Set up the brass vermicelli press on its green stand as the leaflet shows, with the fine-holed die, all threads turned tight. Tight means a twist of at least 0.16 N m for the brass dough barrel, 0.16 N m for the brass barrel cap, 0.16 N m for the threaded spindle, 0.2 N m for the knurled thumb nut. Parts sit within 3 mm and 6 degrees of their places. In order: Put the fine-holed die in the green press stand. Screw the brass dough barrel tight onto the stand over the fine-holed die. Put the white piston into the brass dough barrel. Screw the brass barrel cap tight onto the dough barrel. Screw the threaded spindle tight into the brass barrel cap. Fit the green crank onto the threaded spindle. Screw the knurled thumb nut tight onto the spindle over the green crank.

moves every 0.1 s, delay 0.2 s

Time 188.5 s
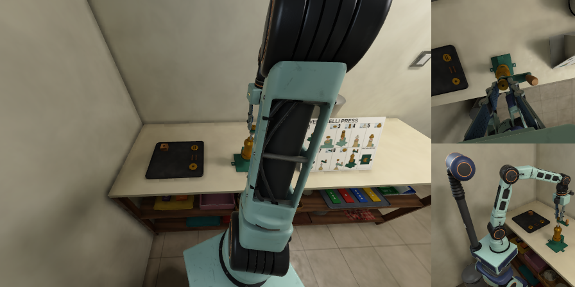C545 R544601379500600500600500497026e523506297 E478545

hold
R500500500500499501512
hold
R500500500500500500500
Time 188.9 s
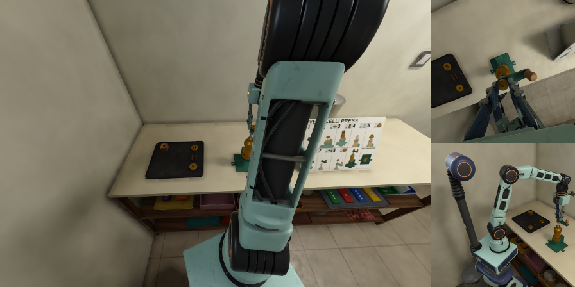C545 R544601379500600500600500492028e523506297 E478545

hold
R500500500500498500500
R501500500500488500500
R501500500500476500500
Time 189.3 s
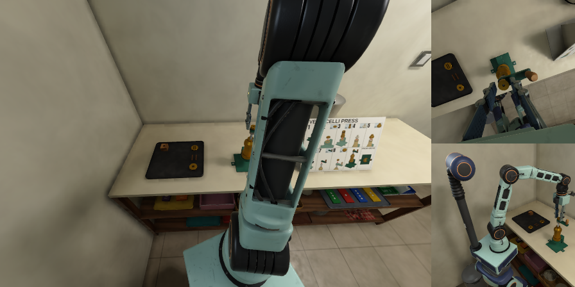C545 R544601379500600500600500493038e524506297 E478545

R500500500500462499500
R500500500500451499500
R500499500500446500500
R500500500500445500500
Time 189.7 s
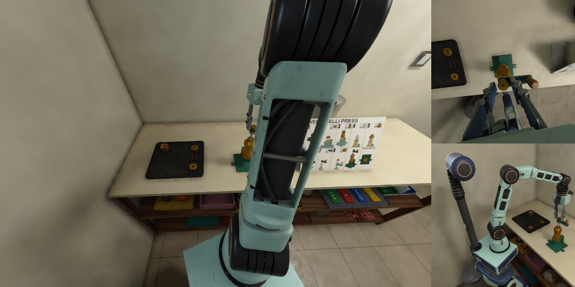C545 R544601379500600500594500535038e524506297 E478545

R500500500500445499500
R500500500500445499500e507500498
R500500500500446500500
R501500500500446500500
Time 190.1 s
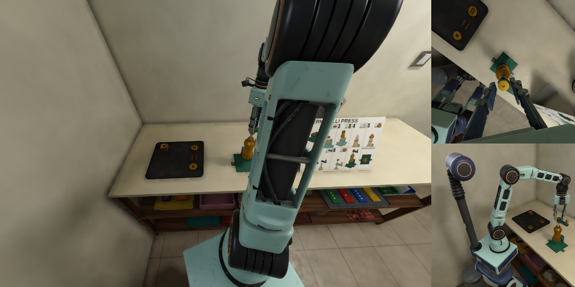C545 R544601379500600500537500593038e527506296 E478545

R499500500500445499500
R499500500500445499500
R500500500499445499500
R501500500499445499500
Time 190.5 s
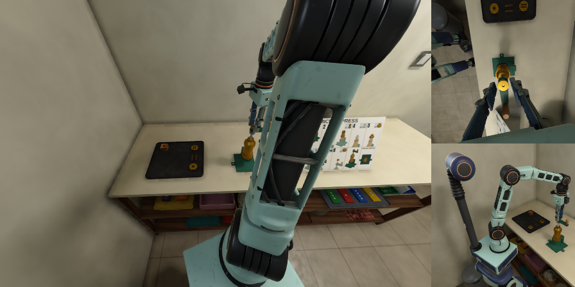C545 R544601379500600501458500591038e528506296 E478545

R501500500500445500500
R500500500500446500500
R500500500500446499500
R499500500499445499500e508500499
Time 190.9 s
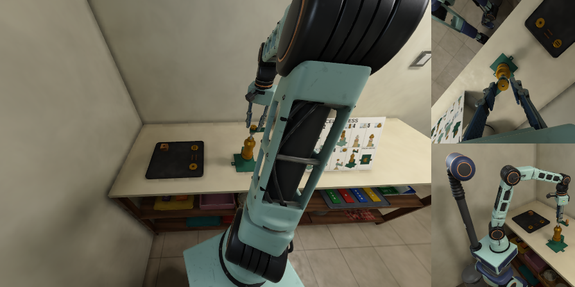C545 R544601379500600500405500531038e530506296 E478545

R500500500499444499500
R501501500500446500500
R500501500500446500500
R500500500500445499500
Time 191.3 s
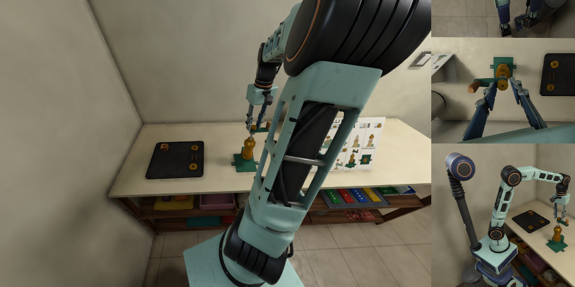C545 R544601379500600500412500452038e533506295 E478545

R500500500500445499500
R500500500499445499500
R500500500499445499500
R500500500500445500500
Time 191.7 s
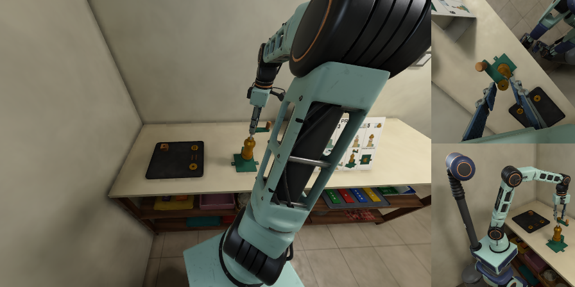C545 R544601379500600500475500403038e535506295 E478545

R500500499500445500500e510502498
R500500500500445499500
R500500500499445499500
R499500500499447500500
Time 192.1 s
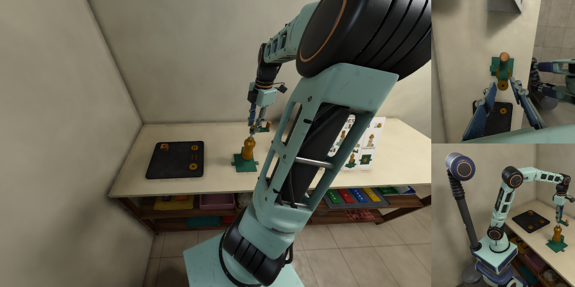C545 R544601379500600500563500422038e538507294 E478545

R500500500500456500500
R501500500500468500475
R500500500500482500500
hold
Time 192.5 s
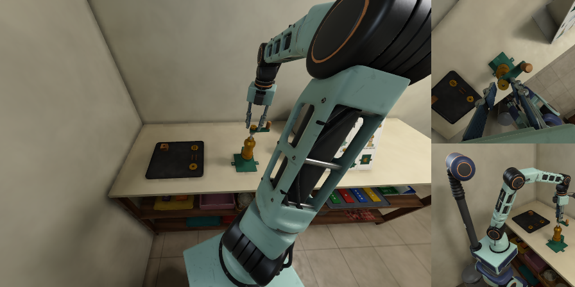C545 R544601379500600500596500472038e541507294 E478545

hold
hold
hold
R500500500500502500500
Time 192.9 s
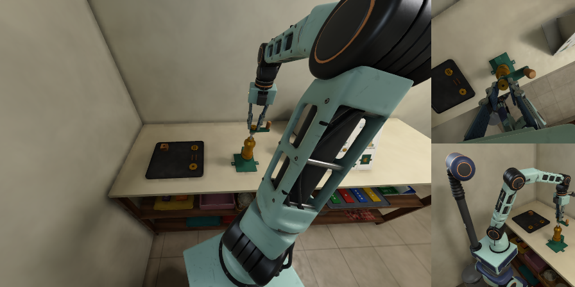C545 R544601379500600500598500482026e541507294 E478545

R500500500500512500500
R500500500500525500500
R500500500500539500500
R500500500500549500500
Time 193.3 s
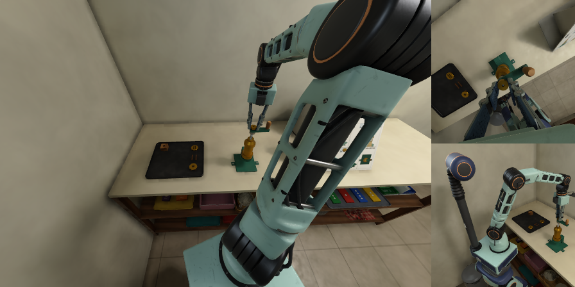C545 R544601379500600500593500464026e540507295 E478545

R500500500501553501500
R500500500501554501500
R500500500501556500500
R500500500500556500500
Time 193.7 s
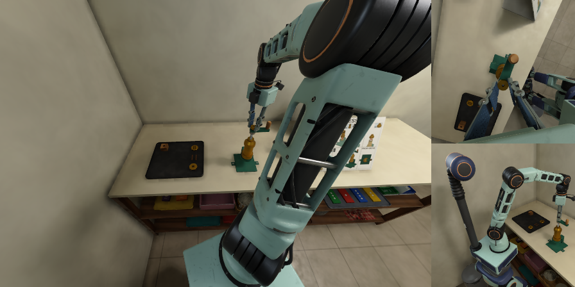C545 R544601379500600500532500405026e537507295 E478545

R500500500500554501500
R500500500501555501500
R500500499501555500500
R500500499500555500500
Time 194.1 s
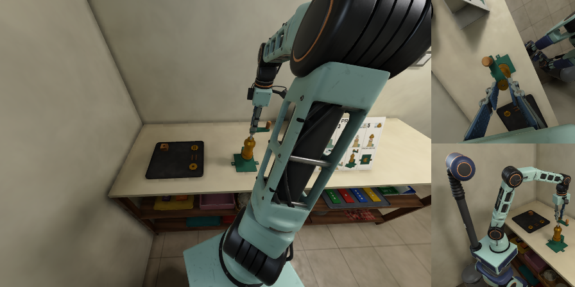C545 R544601379500600500452500412026e534506295 E478545

R500500499500554501500e498499500
R500500499500554501500
R500500499500555501500
R500500499500555500500
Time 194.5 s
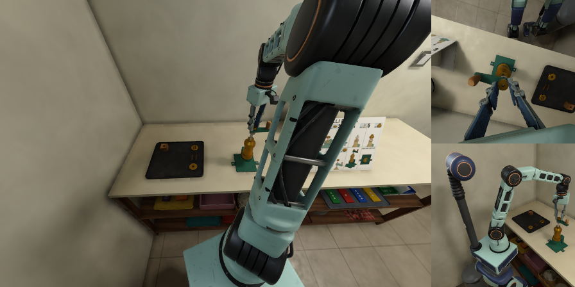C545 R544602379500600500406500465026e532506295 E478545

R499500499500555500500
R500500499500554501500
R500500499500555501500
R499500499500555501500
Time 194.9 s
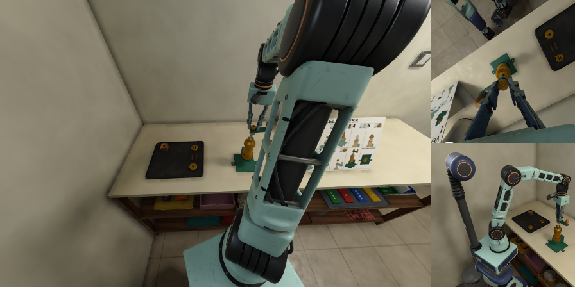C545 R544602379500600500411500545026e530506296 E478545

R499500499500555501500
R499500499501554501500
R499500499501555501500
R499500500501555501500
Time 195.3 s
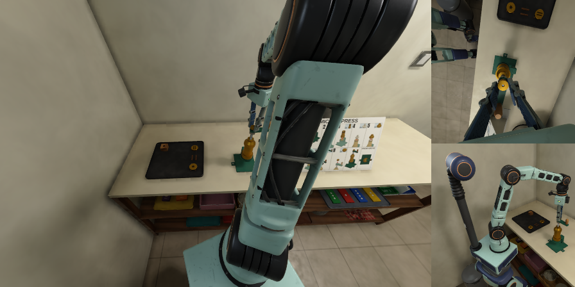C545 R544602379500600500472500596026e527506296 E478545

R499500500500555501500
R499500500500555501500e499500500
R499500500500555501500
R499500500500554501500
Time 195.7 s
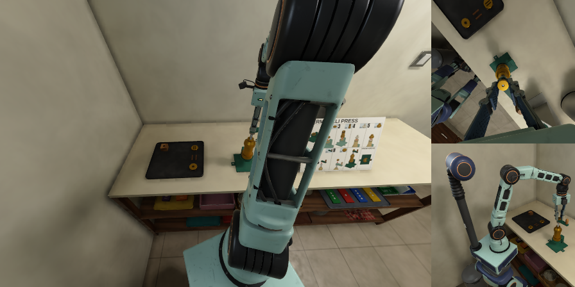C545 R544602379500600500551500586026e526506297 E478545

R499500500500555500500
R499500500500554500500
R499500500500544501500
R500500500501532501500
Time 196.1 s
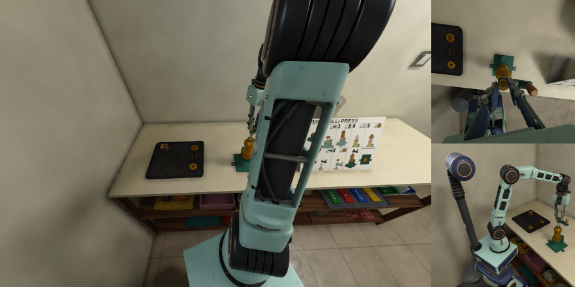C545 R544602379500600500599500514026e524506297 E478545

R499500500500518500500
R499500500500506500500
hold
hold
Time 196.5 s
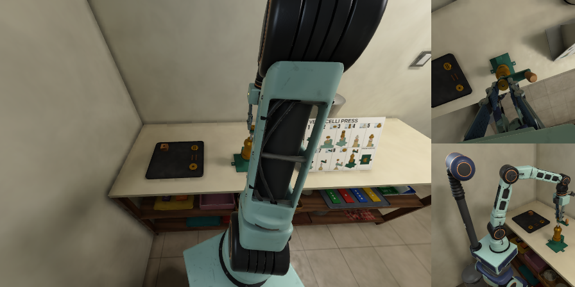C545 R544602379500600500600500492026e523506297 E478545

R500500500500499500512
hold
hold
hold
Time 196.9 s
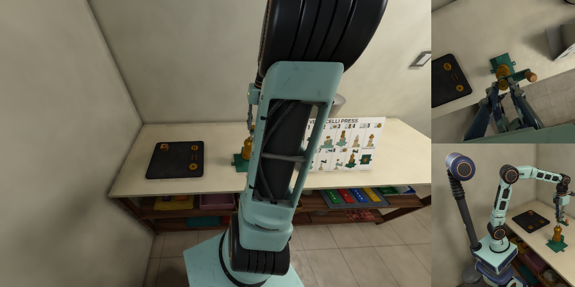C545 R544602379500600500600500492035e523506297 E478545

R500500500500494500500
R500500500500483500500
R500500500500469500500
R500500500500456500500
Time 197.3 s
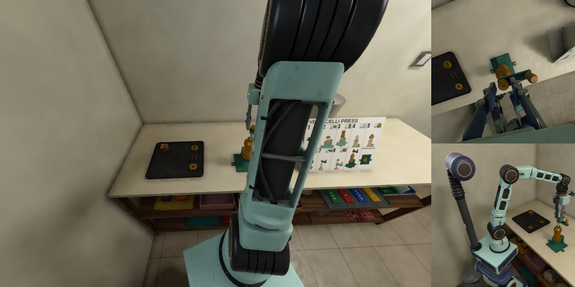C545 R544602379500600500600500504038e524506297 E478545

R500499500500448499500
R500499500500446499500
R500500500500452500500
R501500500500463500500e507500499
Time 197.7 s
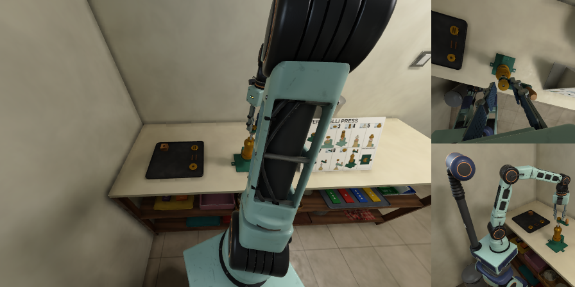C545 R544602379500600500572499569038e525506297 E478545

R500500500500475500475
hold
R500500500500498500500
R500500500
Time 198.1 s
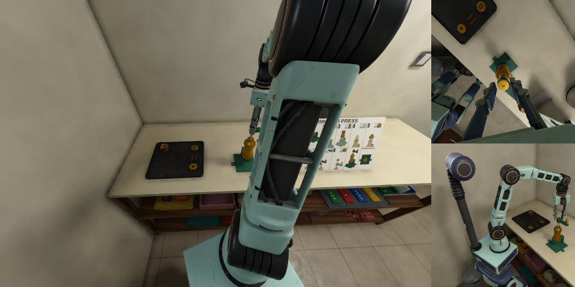C545 R544602379500600500541500591031e527506296 E478545

hold
hold
R500500500500505500500
R500500500500513500500
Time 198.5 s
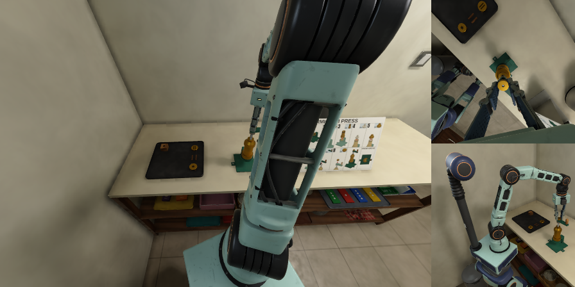C545 R544602379500600501541500591026e527506296 E478545

R500500500500522500500
R500500499500532500500
R500500499500534500500
R500500499500529501500
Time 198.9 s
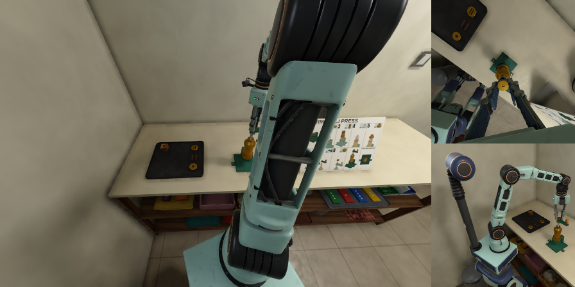C545 R544602379500600500567499574026e526506296 E478545

R500500500500525501500
R499500500500522500500
R499500500500518500500
R500500500500514500500
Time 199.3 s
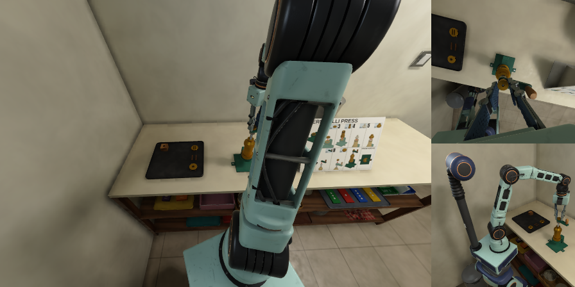C545 R544602379500600500590500543026e525506297 E478545

R500500499500509500500
R499500500500504500500
hold
hold
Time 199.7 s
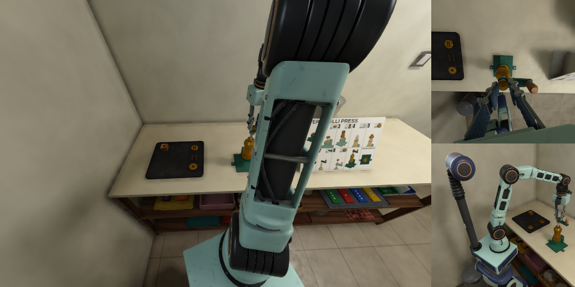C545 R544602379500600500595500530025e524506297 E478545

R499500500500509500500
R500500500500516500500
R500500500500513500500
hold
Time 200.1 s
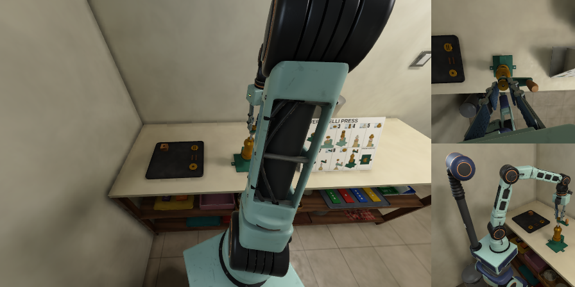C545 R544602379500600500598500520025e524506297 E478545

hold
R500500499500510500500
R500500499500517501500
R499500500500512501500
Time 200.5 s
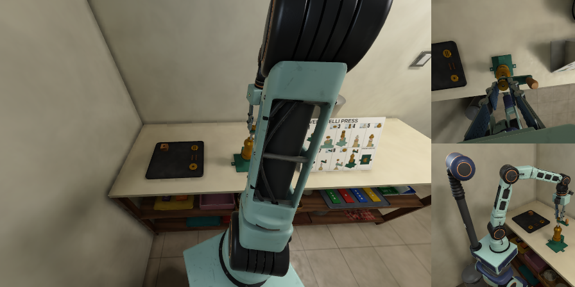C545 R544602379500600500599499510026e524506297 E478545

R499500500500505500500
hold
hold
R500500500500500500512
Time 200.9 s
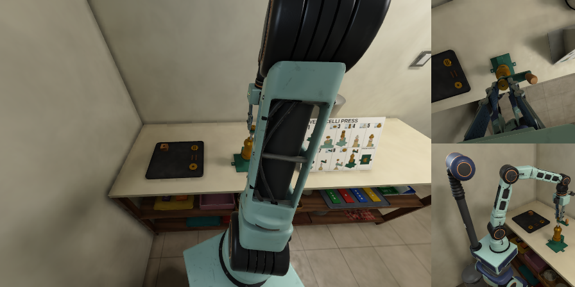C545 R544602379500600500600500499026e524506297 E478545

hold
hold
hold
R500500500500498500500
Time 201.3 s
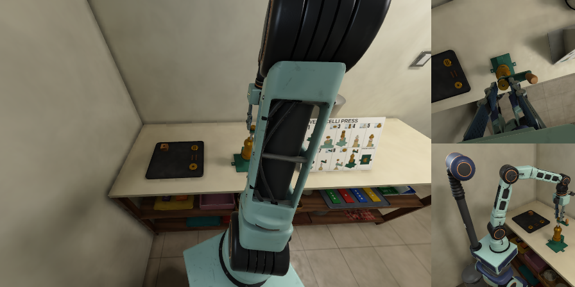C545 R544602379500600500600500499038e524506297 E478545

R500500500500489500500
R500500500500478500500
R500500500500466500500
R500500500500456499500
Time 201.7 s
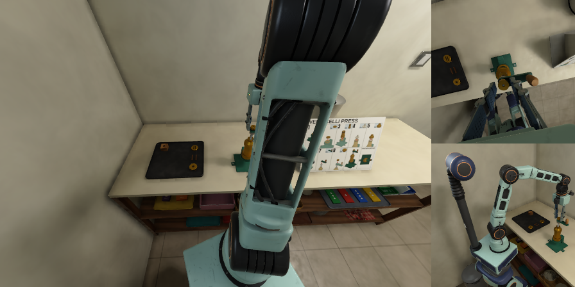C545 R544602379500600500599500516038e524506297 E478545

R500500500500452499500
R500500500500451499500
R501500500499451499500
R500500500499451500500
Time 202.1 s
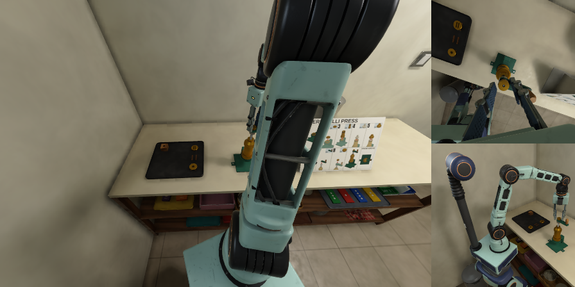C545 R544602379500600501566499575038e525506297 E478545

R500500500500451500500e508500499
R500500500500452500500
R501500500500460499500
R499500501500471500475
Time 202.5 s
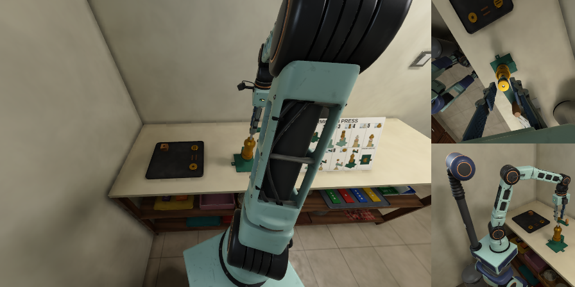C545 R544602379500600500499500600038e528506296 E478545

R499500500500485500500
R501500500500495500500
R500500500
hold
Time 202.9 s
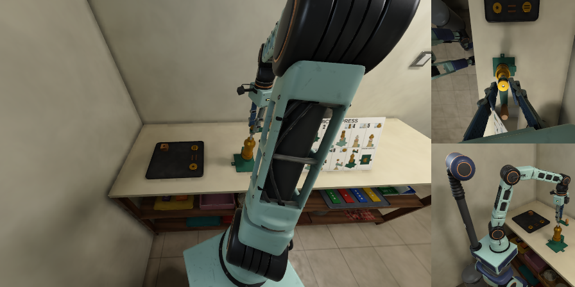C545 R544602379500600500472500596026e528506296 E478545

hold
R500500500500503500500
R500500500500520500500
R500500500500538500500
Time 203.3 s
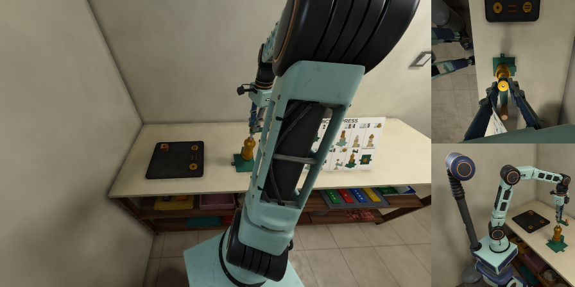C545 R544602379500600500474500596025e528506296 E478545

R501500500500549501500
R500500500500554501500
R500500499500556500500
R500500499500554500500
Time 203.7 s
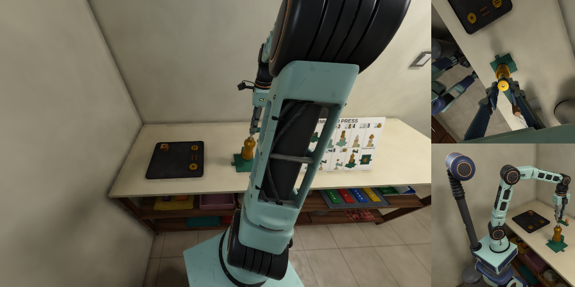C545 R544602379500600500539500592026e526506297 E478545

R500500499501552501500
R500500500500546501500
R500500500500537500500
R499500500500526500500
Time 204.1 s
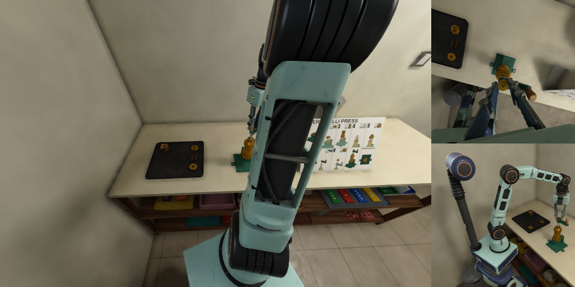C545 R544602379500600500594500534026e524506297 E478545

R499500499500513500500
hold
R499500500
R500500500500501500500
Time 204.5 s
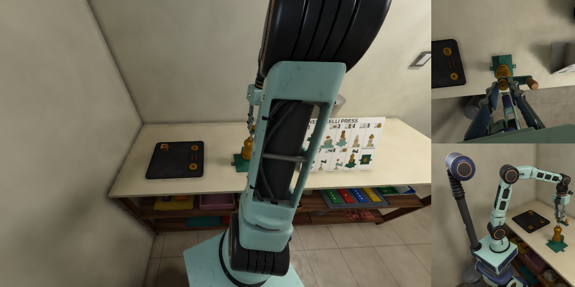C545 R544602379500600500598500518025e524506297 E478545

R500500500500501500512
hold
hold
hold
R500499500
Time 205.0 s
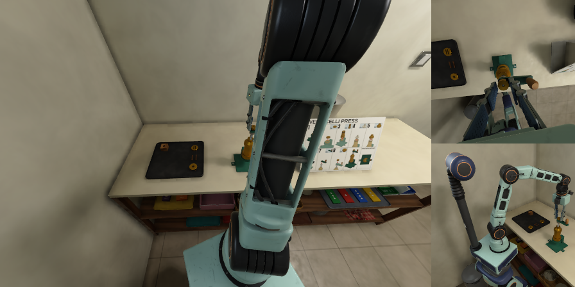C545 R544602379500600500598500518037e524506297 E478545

R500495500
R500489500
R500480499
R499471498
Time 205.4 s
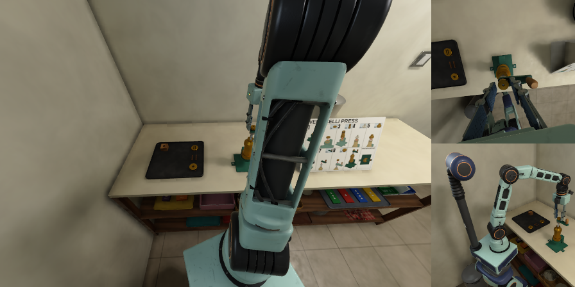C545 R544599379500600500598500517038e524505296 E478545

R499468494
R498470489500500500540
R496474483500500500540
R495480478499500500540
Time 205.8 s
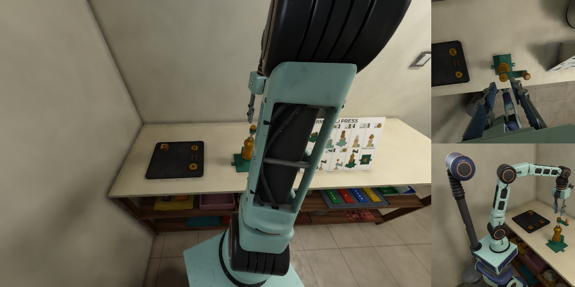C545 R544587377500600501598500517039e523504291 E478545

R496488481499500500531
R498494487
R499498494
hold
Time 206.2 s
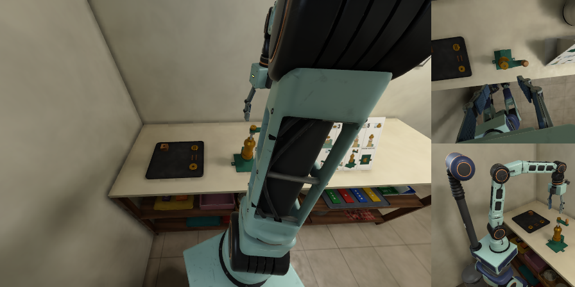C545 R542581369500600500599499517080e522502283 E478545

hold
hold
hold
hold
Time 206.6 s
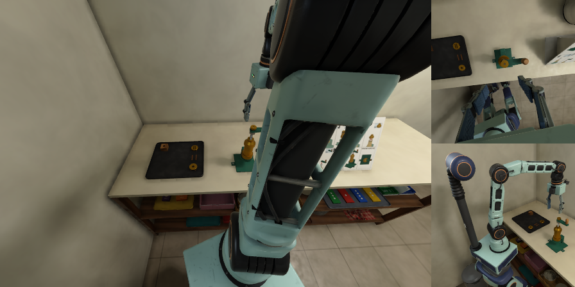C545 R542581369500600500598500517080e522502283 E478545

hold
hold
hold
hold
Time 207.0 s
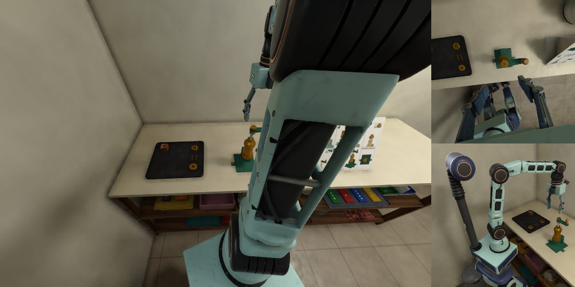C545 R542581369500600500598500517080e522502283 E478545

hold
hold
